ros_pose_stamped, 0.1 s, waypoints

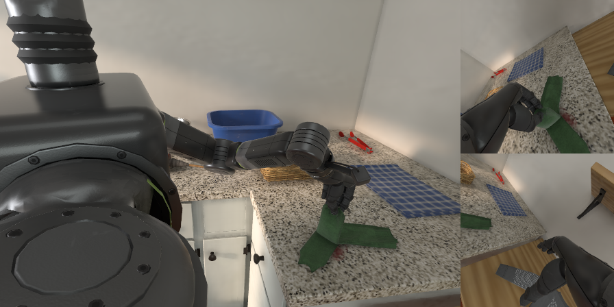R 518 -279 192, 17 5 -98, 94 28 18, 96, tips 15 -12 123, 21 106 124, 4 106 125, -13 107 122, -28 104 102. L 472 34 111, 7 0 -100, -99 -15 -7, 0, tips 15 -43 122, 21 -58 125, 4 -56 124, -12 -52 122, -27 -54 109. Base. Camera 51 -302 471, 35 84 -41, 92 -38 1
right_pose: {position: {x: 0.5182, y: -0.2792, z: 0.1916}, orientation: {x: 0.595, y: 0.799, z: 0.070, w: 0.053}}
right_gripper: {position: 0.0960}
right_thumb: {thumb_x: 0.0150, thumb_y: -0.0121, thumb_z: 0.1231}
right_index: {index_x: 0.0211, index_y: 0.1057, index_z: 0.1242}
right_middle: {middle_x: 0.0040, middle_y: 0.1063, middle_z: 0.1253}
right_ring: {ring_x: -0.0125, ring_y: 0.1067, ring_z: 0.1216}
right_little: {little_x: -0.0281, little_y: 0.1044, little_z: 0.1022}
left_pose: {position: {x: 0.4725, y: 0.0342, z: 0.1107}, orientation: {x: -0.759, y: 0.650, z: -0.025, w: 0.023}}
left_gripper: {position: 0.0000}
left_thumb: {thumb_x: 0.0154, thumb_y: -0.0428, thumb_z: 0.1224}
left_index: {index_x: 0.0211, index_y: -0.0576, index_z: 0.1249}
left_middle: {middle_x: 0.0040, middle_y: -0.0558, middle_z: 0.1245}
left_ring: {ring_x: -0.0122, ring_y: -0.0525, ring_z: 0.1216}
left_little: {little_x: -0.0275, little_y: -0.0542, little_z: 0.1092}
base: {forward: 0.0000, left: 0.0000, turn_left: 0.000}

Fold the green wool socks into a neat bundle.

right_pose: {position: {x: 0.5182, y: -0.2789, z: 0.1917}, orientation: {x: 0.598, y: 0.797, z: 0.068, w: 0.051}}
right_thumb: {thumb_x: 0.0149, thumb_y: -0.0120, thumb_z: 0.1231}
left_pose: {position: {x: 0.4515, y: 0.0298, z: 0.0849}, orientation: {x: -0.810, y: 0.587, z: -0.010, w: 0.015}}
left_gripper: {position: 0.0001}
left_thumb: {thumb_x: 0.0163, thumb_y: -0.0510, thumb_z: 0.1193}
left_index: {index_x: 0.0210, index_y: -0.0509, index_z: 0.1228}
left_middle: {middle_x: 0.0042, middle_y: -0.0537, middle_z: 0.1236}
left_ring: {ring_x: -0.0122, ring_y: -0.0540, ring_z: 0.1216}
left_little: {little_x: -0.0280, little_y: -0.0558, little_z: 0.1092}
base: {forward: -0.0003, left: -0.0006, turn_left: 0.000}
